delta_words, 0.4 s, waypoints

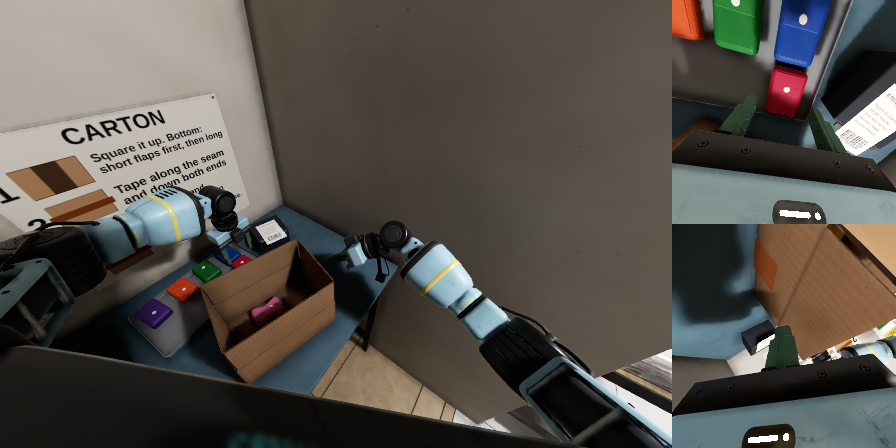R -21 506 413, -83 55 8, -37 -43 -83, 0. L -321 558 493, -1 100 0, 53 0 85, 73. Base. Head 9 41. Camera 650, 0 66 75, 100 0 0

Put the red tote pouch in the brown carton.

R right 0 open 1 L right 1 down 44 tipaway 0 E501500
